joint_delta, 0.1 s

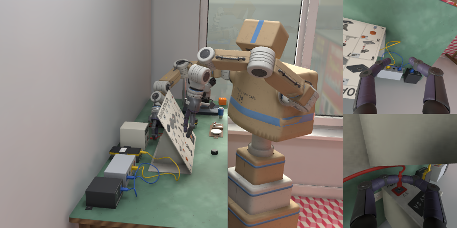R joints 86 59 -105 96 -29 12 70, 483 -253 31, 34 60 -72, 38 61 69, 3, tips 0 -10 129, 0 9 129. L joints 130 8 -119 73 -72 34 49, 500 157 231, 17 -4 -98, 26 97 0, 40, tips 0 28 146, 0 -28 147. Torso joints 402. Base. Camera 1122 1404 785, -38 -86 -33, -92 40 1

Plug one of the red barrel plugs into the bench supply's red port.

R500496500486499509496497t500518488i500470473 L500500500500500500500501t500500500i500500500 B500500500
